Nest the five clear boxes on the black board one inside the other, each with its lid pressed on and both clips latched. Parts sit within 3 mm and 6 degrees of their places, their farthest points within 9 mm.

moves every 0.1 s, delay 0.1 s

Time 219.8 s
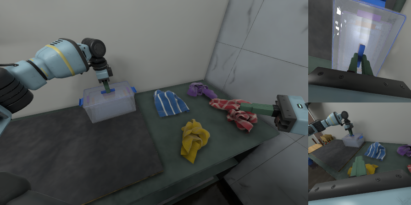C539 R572563321419526552554499584000e643550220 L440591378500600501458499591013e405542309

R472511500499487498500e494511524
R462514497499482498500e491517531
R458516493499480499500e488520533
R459515492500480501500e485520534
R464513492500482502500e485521528
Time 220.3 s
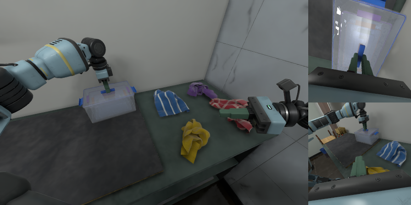C539 R554569318408528526527500596000e639556233 L440590378500600501458499591013e405542309

R474509493500487502500e488518520
R486505496500493501500e493510510
R495502500500497500500
R500500502
hold
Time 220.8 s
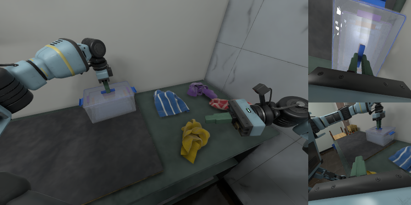C539 R545572315404526510510500599000e634563242 L440591378500600501458499591013e405542309

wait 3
R499501503
hold
hold
R500501502
hold
hold
R497502501 L500513500
